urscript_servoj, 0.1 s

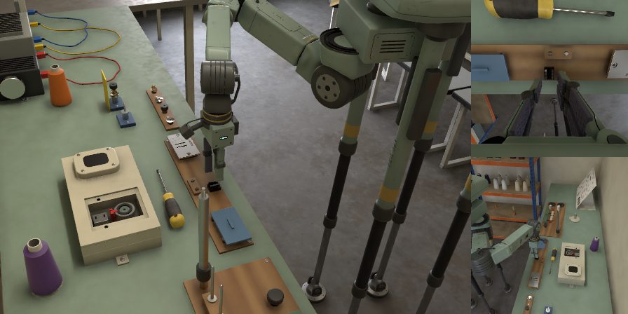R joints 54 107 -83 136 -73 83 69, 538 95 865, 0 0 -100, 22 -97 0, 28. Torso joints 616. Base. Camera 668 1017 1626, -15 -78 -61, -99 16 4
servoj([0.9388, 1.8721, -1.4399, 2.3719, -1.2663, 1.4450, 1.2090])
rq_move(196)
set_torso([0.616])
set_base([0.000, 0.000, 0.0000])

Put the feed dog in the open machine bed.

servoj([0.9352, 1.8657, -1.4602, 2.3767, -1.2854, 1.4348, 1.2132])
